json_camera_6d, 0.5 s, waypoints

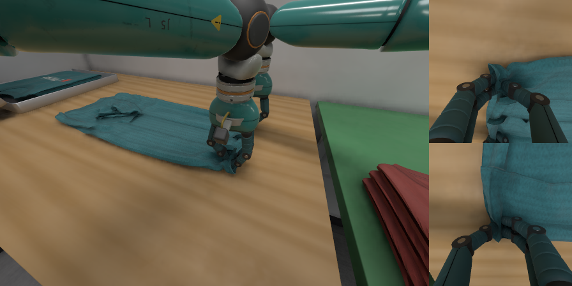R 104 -62 467, 1 79 62, -92 -23 31, 2, tips 0 -12 146, 12 8 147, -12 7 147. L 36 33 345, 2 75 66, -93 -23 30, 0, tips 0 9 144, 12 -5 146, -12 -5 147. Base. Head -22 38. Camera 258, 0 -79 -61
{"right": {"position": [0.104, -0.062, 0.467], "rotation": [-0.381, 0.573, -0.725, -0.924, -0.228, 0.306], "gripper": 0.002, "thumb": [0.000, -0.012, 0.146], "index": [0.012, 0.008, 0.147], "middle": [-0.012, 0.007, 0.147]}, "left": {"position": [0.036, 0.033, 0.345], "rotation": [-0.378, 0.615, -0.693, -0.926, -0.235, 0.297], "gripper": 0.000, "thumb": [0.000, 0.009, 0.144], "index": [0.012, -0.005, 0.146], "middle": [-0.012, -0.005, 0.147]}, "base": [0.000, 0.000, 0.000], "head": [-0.385, 0.662]}

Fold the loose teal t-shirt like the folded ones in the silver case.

{"right": {"position": [0.102, -0.077, 0.456], "rotation": [-0.382, 0.571, -0.727, -0.924, -0.227, 0.307], "gripper": 0.000, "thumb": [0.000, 0.021, 0.126], "index": [0.012, -0.016, 0.133], "middle": [-0.012, -0.017, 0.133]}, "left": {"position": [0.033, 0.017, 0.334], "rotation": [-0.382, 0.609, -0.695, -0.924, -0.236, 0.301], "gripper": 0.000, "thumb": [0.000, -0.018, 0.128], "index": [0.012, 0.017, 0.133], "middle": [-0.012, 0.020, 0.132]}, "base": [0.000, 0.000, 0.000], "head": [-0.385, 0.662]}
